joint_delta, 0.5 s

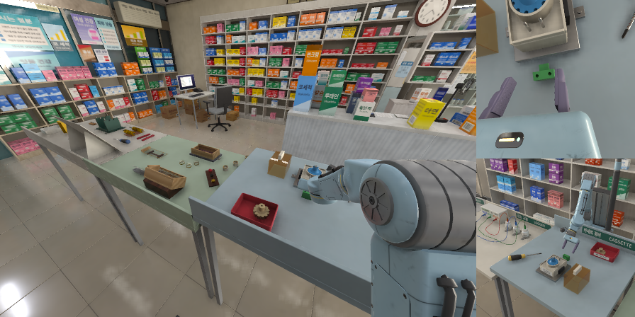R joints -31 24 -13 113 -109 14 -60, 626 161 77, 76 -1 -65, -1 -100 0, 68. Torso joints 578. Base. Camera 19 226 551, 75 39 -53, 47 -89 0

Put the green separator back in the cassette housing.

R535523546497405529579488 B500500500
